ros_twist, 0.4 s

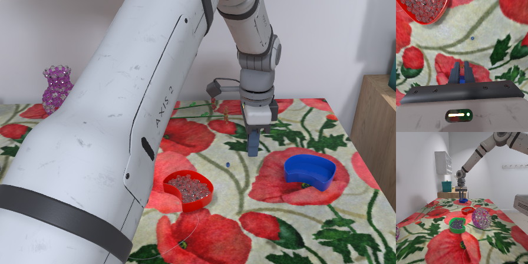R 318 588 74, 0 0 -100, 0 100 0, 9. Camera 182 -152 590, 2 84 -54, 100 -3 -1

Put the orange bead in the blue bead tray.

twist: {linear: {x: 0.218, y: -0.003, z: -0.019}, angular: {x: 0.00, y: 0.00, z: 0.00}}
gripper: {position: 0.009}
